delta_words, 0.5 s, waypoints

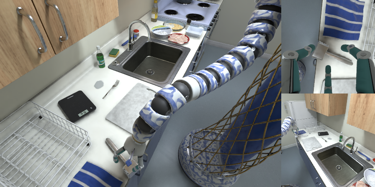R -45 704 259, -32 93 -20, -65 -6 76, 79, tips 0 -47 147, 41 24 147, -41 24 147. Camera 1677, 1 73 68, 100 -2 0

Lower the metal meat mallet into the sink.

R down 15 cw 1 open 1t500499500i500500500m500500500
